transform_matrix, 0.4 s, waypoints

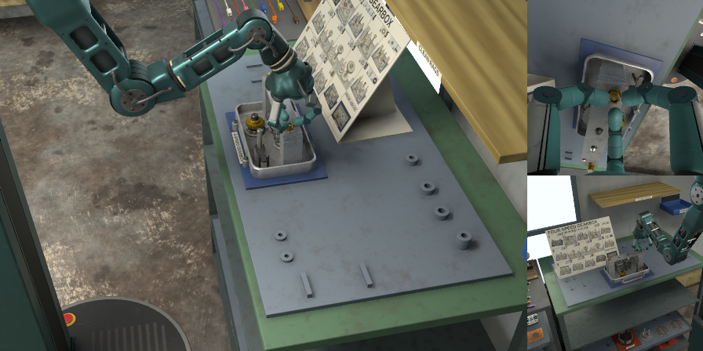R 531 12 1008, 0 0 -100, -97 25 0, 17, tips 0 -17 136, 15 9 136, -15 8 136. Base. Camera 258 -1169 1941, 13 73 -66, 98 -19 -1
matrix: -0.246 -0.969 0.000 0.531 -0.969 0.246 -0.003 0.012 0.002 -0.001 -1.000 1.008; gripper: 0.017; thumb: 0.000 -0.017 0.136; index: 0.015 0.009 0.136; middle: -0.015 0.008 0.136
base: 0.000 0.000 0.000

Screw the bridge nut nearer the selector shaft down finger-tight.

matrix: -0.246 -0.969 0.001 0.532 -0.969 0.246 -0.003 0.011 0.002 -0.001 -1.000 1.014; gripper: 0.011; thumb: 0.000 -0.014 0.136; index: 0.011 0.007 0.136; middle: -0.012 0.007 0.136
